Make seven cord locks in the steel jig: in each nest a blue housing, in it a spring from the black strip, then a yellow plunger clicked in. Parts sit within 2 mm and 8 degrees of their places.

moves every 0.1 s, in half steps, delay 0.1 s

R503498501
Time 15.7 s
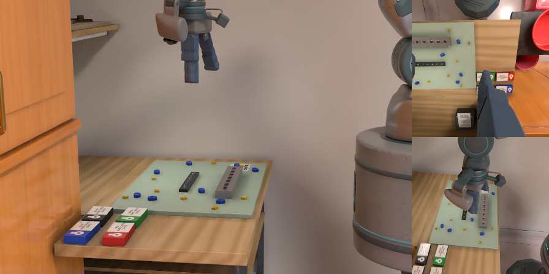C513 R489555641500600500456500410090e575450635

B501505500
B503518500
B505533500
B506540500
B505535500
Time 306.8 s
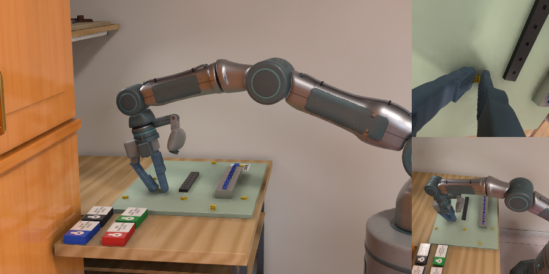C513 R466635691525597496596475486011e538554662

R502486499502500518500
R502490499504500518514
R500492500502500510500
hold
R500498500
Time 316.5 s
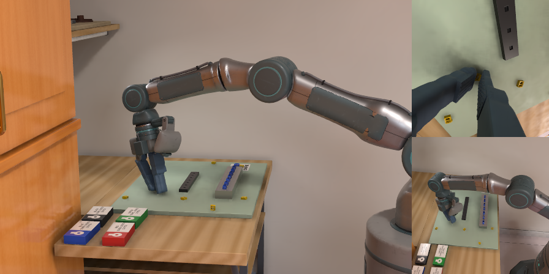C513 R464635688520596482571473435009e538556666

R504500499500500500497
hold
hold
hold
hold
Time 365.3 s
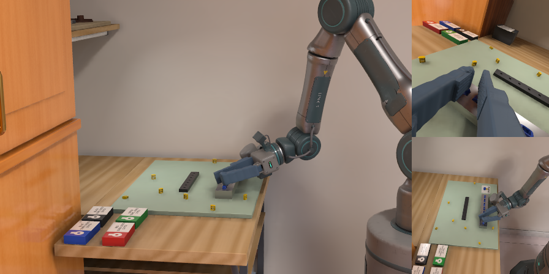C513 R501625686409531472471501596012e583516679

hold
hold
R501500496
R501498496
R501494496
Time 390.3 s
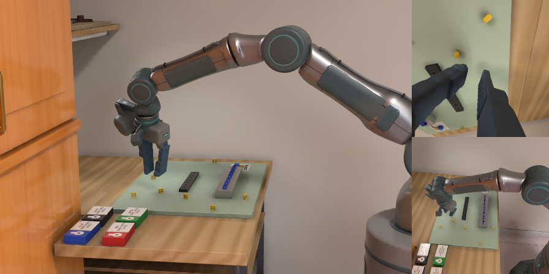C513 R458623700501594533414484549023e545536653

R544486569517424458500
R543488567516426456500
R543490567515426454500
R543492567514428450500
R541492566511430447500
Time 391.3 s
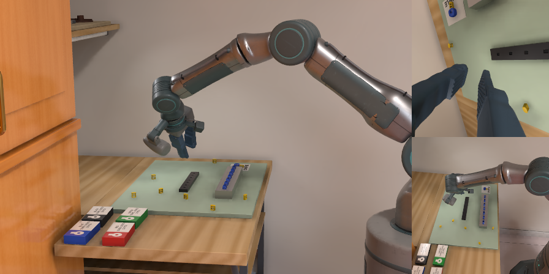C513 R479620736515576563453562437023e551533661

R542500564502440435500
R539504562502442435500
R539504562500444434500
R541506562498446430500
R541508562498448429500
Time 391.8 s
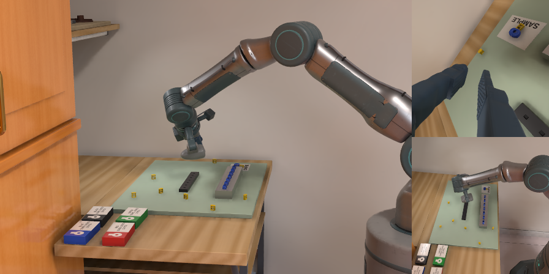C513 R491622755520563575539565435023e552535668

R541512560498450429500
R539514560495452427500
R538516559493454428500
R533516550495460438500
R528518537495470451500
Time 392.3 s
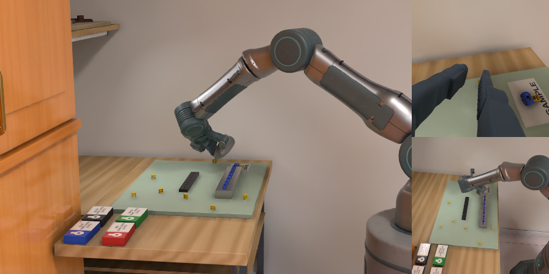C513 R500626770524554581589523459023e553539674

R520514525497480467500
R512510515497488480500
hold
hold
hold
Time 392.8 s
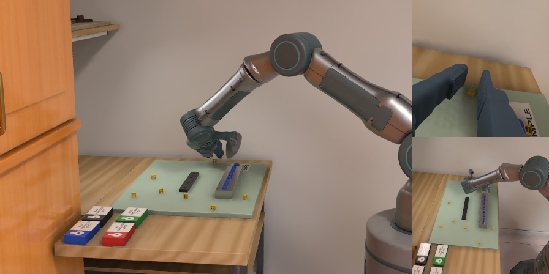C513 R503629775524551583596501472023e553542678

hold
hold
hold
R499498496
R499498496502500499500
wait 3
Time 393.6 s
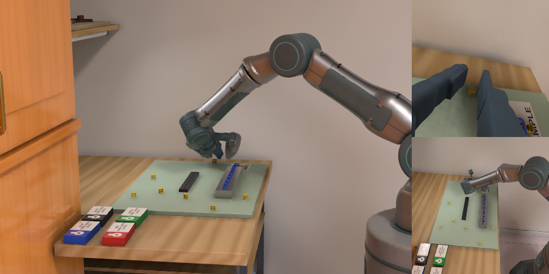C513 R503629775524550583596501472023e553542678

R502502499500500500495
R502508499498498501500
R502508499
R502504499500500500500
R501502497
hold
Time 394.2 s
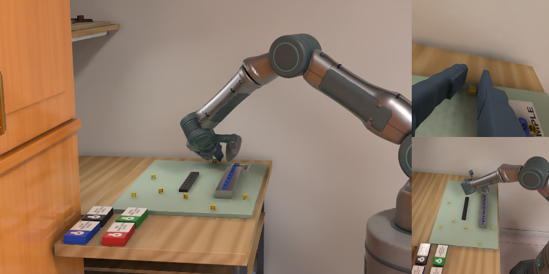C513 R503631775524551583596501472023e553543679

hold
R501498497500500500492
hold
R502496499
R502494499
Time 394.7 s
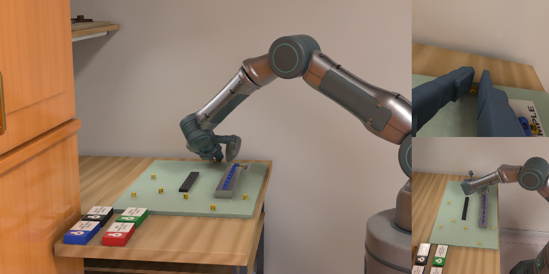C513 R503632775524550583596501472012e552543679

R502490499
R501484497
R501478497
R501478497
R501482497
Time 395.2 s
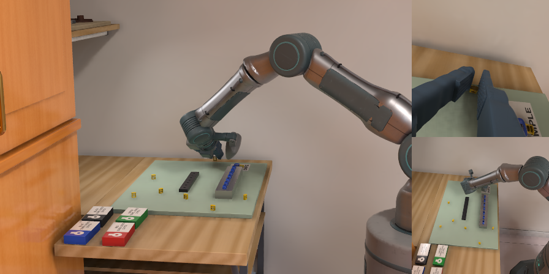C513 R503629775524550583596501472012e553542678

R501488497
hold
hold
hold
R504492492497510514500
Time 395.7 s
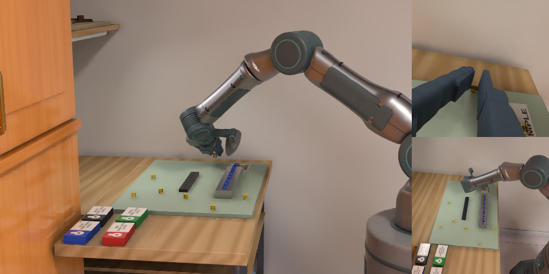C513 R503627775524551583596501472012e554541678

R506486487491524529500
R508482480486536543500
R508488476480546552500
R509490471476554558500
R506490470475556560500
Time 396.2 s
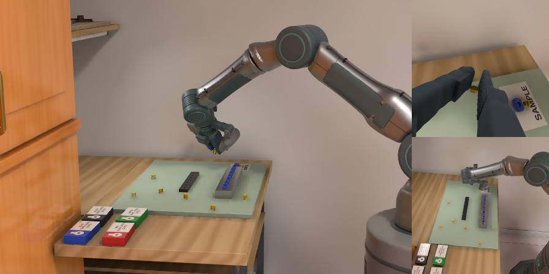C513 R504624770526571565574529439012e558536678

R506490470472558559500
R508490469469560556500
R506492468468562554500
R505494466468562552500
R506494468464562549500
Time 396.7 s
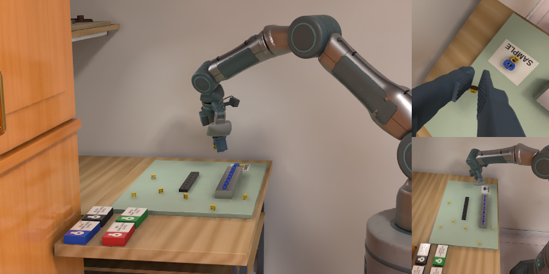C513 R505623763513593535519532407012e565531681

R506494468462564548500
R504494469459564545500
R503494467457564541500
R504494469454566538500
R506494468453566536500
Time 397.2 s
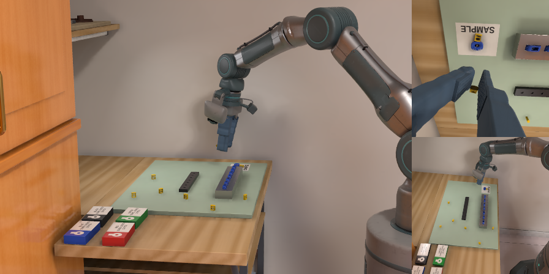C513 R506622755483599501456493411012e575527686

R506494468451564535500
R504492469449564531500
R502494471446564528500
R502496471446564526500
R503494473446562526500
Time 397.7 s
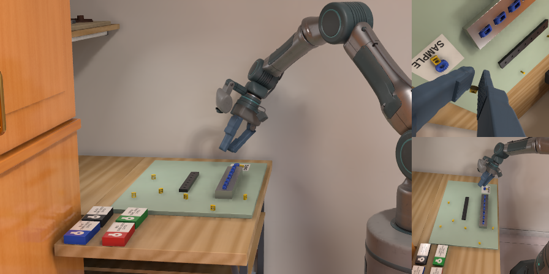C513 R507621747446581477424441472012e587523691

R504492475445562524500
R504494475442562523500
R504494475442562521500
R505494477441560519500
R505494477440560517500
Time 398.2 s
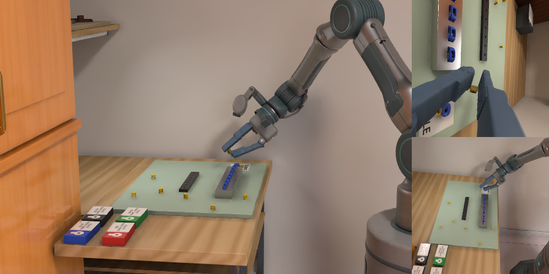C513 R508619741419555480443433548012e594520691

R505498479440560517500
R507500478440560517500
R508502480440560517500
R508502480442558517500
R507506483452550513500
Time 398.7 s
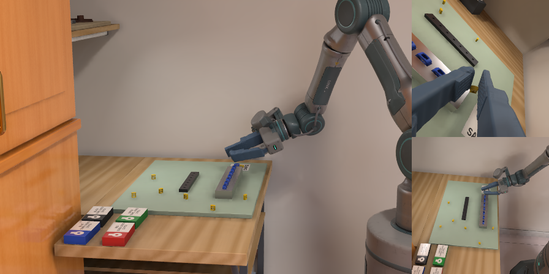C513 R509620737407538502487465593012e595518689

R505506485461540510500
R505506490472528506500
R504504492484516504500
R501500496494506502500
R501498497498502501500
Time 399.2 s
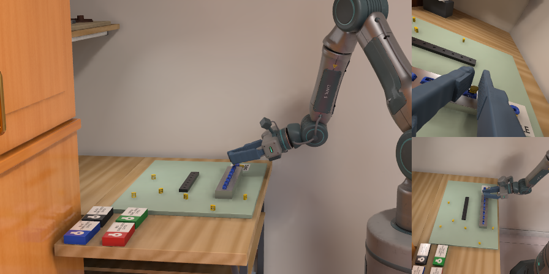C513 R510622734408534518516492598012e593516685

hold
hold
R499500498500498500500
R499504496
hold
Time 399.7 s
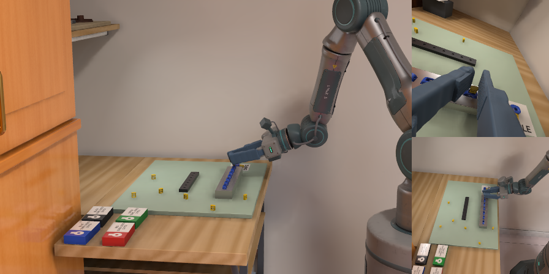C513 R510623734408534517516493599012e593516686

R502500495
R504498494
R502498495
R501498496
R499500496
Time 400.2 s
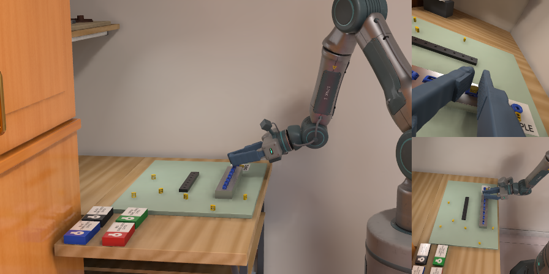C513 R510623734408534517516493598012e593516686

R497502499495498491500
R498506501487498481500
R498508501483498476500
R498506501483500476500
R497504499488500485500
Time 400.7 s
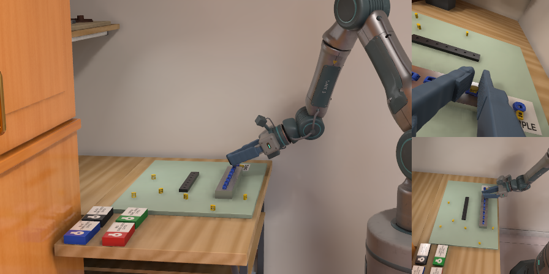C513 R510624734413547512514501599012e593514683

R499504498
hold
hold
hold
hold
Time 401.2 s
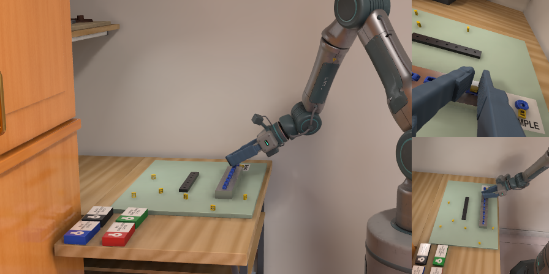C513 R510625734415551510514504599012e593514682

R501498497500500500505
hold
hold
hold
hold
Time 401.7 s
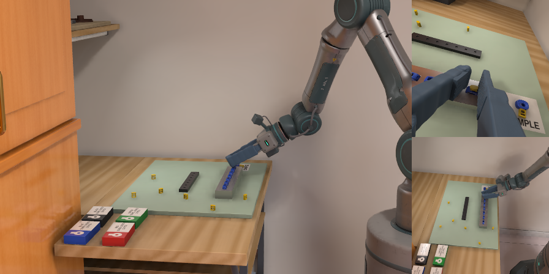C513 R510625734415551510514504599017e593514682

R500494500
R500492500
R502484499
R503478497
R511478483504500499500
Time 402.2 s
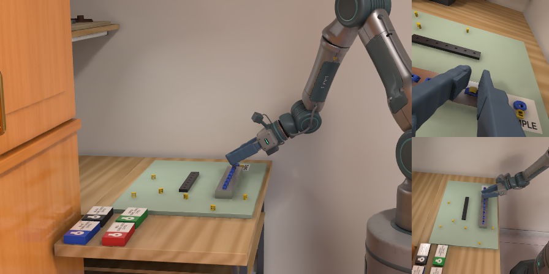C513 R510624735415551510514504599017e594513682

R518484472506500500500
R513496476
R505504490
R499510498
R499508498
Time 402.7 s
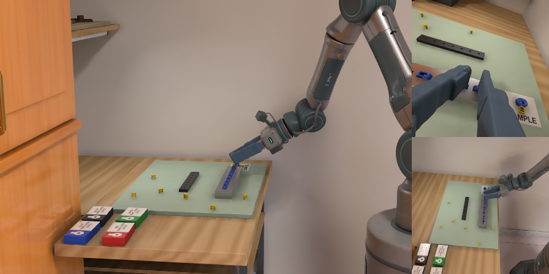C513 R512623731415551512514501599017e595511679

R501504497
hold
R501500497
hold
hold
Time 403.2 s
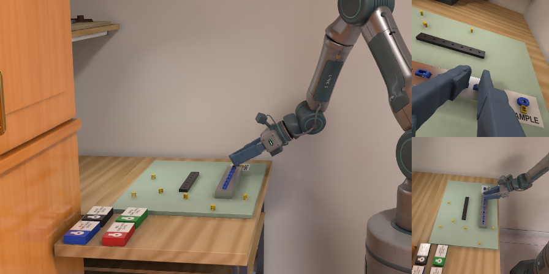C513 R512624731415551512514501599017e595511679

hold
R501496497
R501492497
R501486497
R499482498502498499505
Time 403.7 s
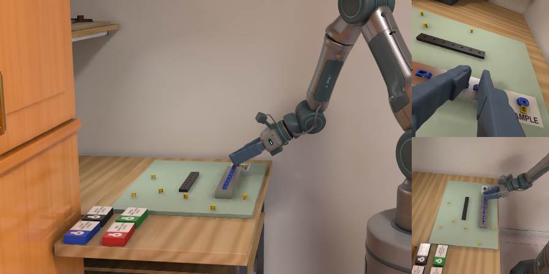C513 R512623731415551512514501599017e595511679

R495482493511486496500
R489486487523472492500
R484490480533456486500
R480492475541444483500
R478494474546438481500
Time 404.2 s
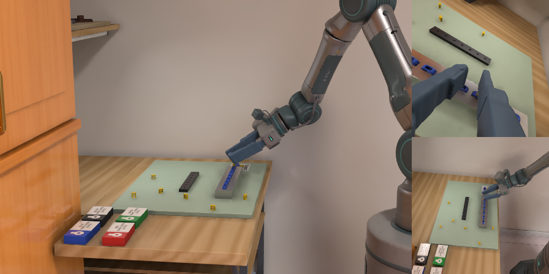C513 R509620728417556501489482598022e596510677

R478496474548434481500
R480496475550434480500
R481498477550434480500
R481500477550434480500
R481500477550432480500
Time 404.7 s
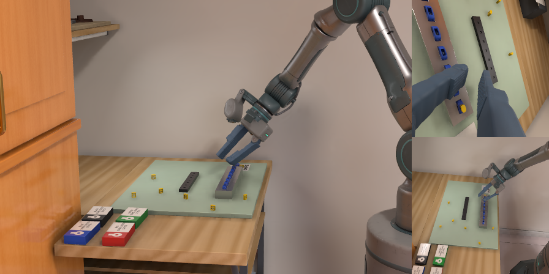C513 R503620722437576484429451551022e590510674

R482500479550432480500
R481500481549434478500
R481500481549434478500
R481500481549432478500
R481500483548432479500
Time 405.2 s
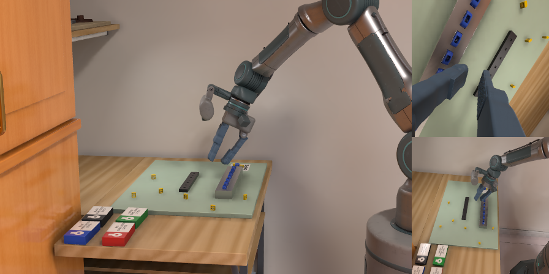C513 R498621717460591490411458484022e584511670

R481500483547432477500
R481500483547432477500
R479500484547432477500
R479500484546432475500
R479500484546432473500
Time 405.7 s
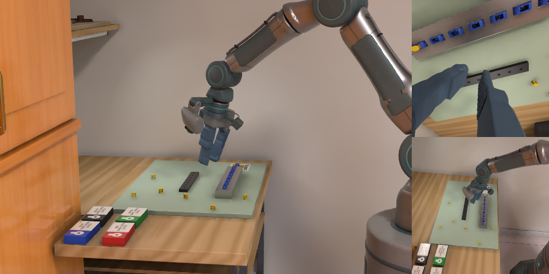C513 R492621713480597512437497422022e577511662

R478500487544432474500
R478500487543432472500
R476500485543432472500
R475500484544432469500
R476500485544434469500
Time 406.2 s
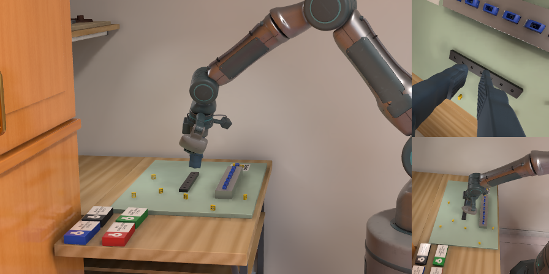C513 R485622709487589544507545411022e568513652

R476500485542434468500
R475500484542432468500
R472500482542432468500
R472502482541434466500
R472502482541434466500
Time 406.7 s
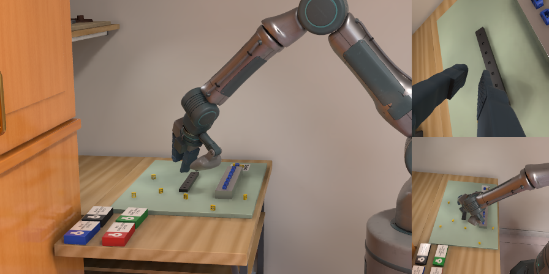C513 R478623705479574564562560450022e565515646

R470502481541432466500
R469504479541432466500
R469506479541434466500
R470506477542434468500
R468508475542432468500
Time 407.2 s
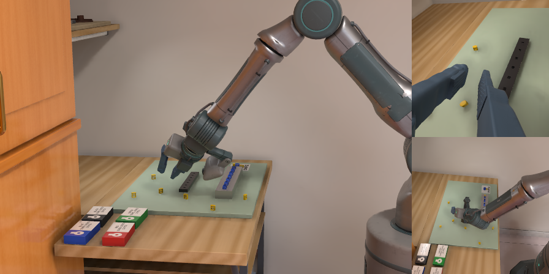C513 R469625699455557569589537527022e561517642

R468510477542434468500
R474512480535444473500
R479510482527454480500
R487508488519468487500
R493504492510482492500
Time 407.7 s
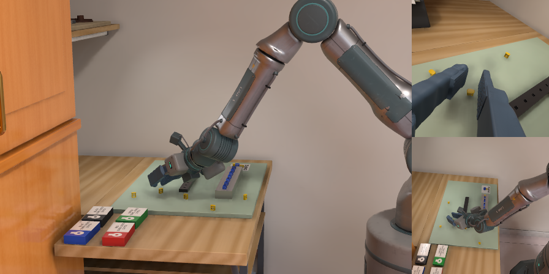C513 R462629694437550559569503572022e559519644

R499500496505492496500
R500498500
R503498501
hold
hold
hold
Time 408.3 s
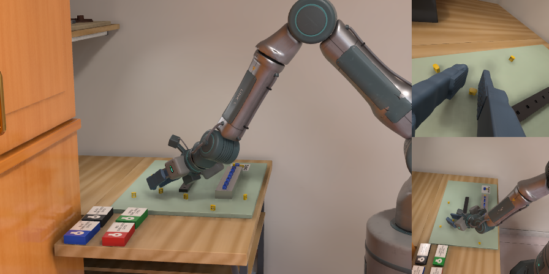C513 R462629693436550558567500574022e558519644

R503498501
R503496503
hold
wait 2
R502506499501500502495
R500512500
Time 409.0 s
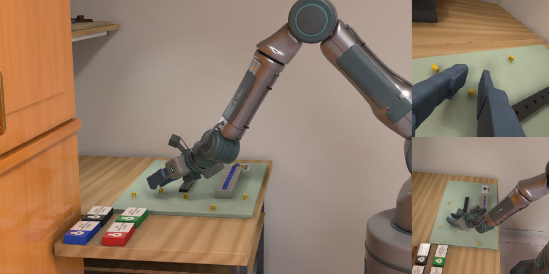C513 R462629694436550558567500574022e559519645

R500514500
R503506501
R504502501
hold
hold
